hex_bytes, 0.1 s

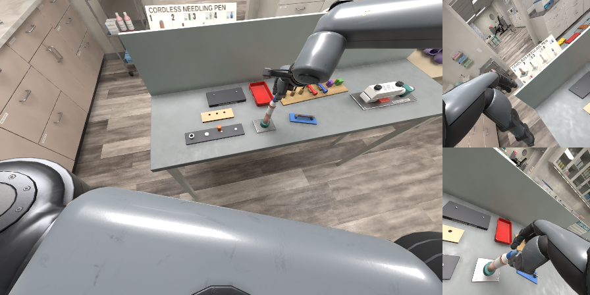R 197 368 408, 0 100 5, 20 -5 98, 5, tips 17 31 123, 25 62 124, 6 44 72, -13 41 64. L -278 99 441, 1 100 0, 9 0 -100, 96, tips 17 13 122, 29 -106 123, 6 -107 125, -18 -107 121. Base. Head 10 62. Camera 551, 0 88 47, 100 0 0

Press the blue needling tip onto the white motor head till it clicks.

803809790800800800C3A7F980D805800800800800800800800800800800800800800800800000800800800800800800800800800800800800800800800800800
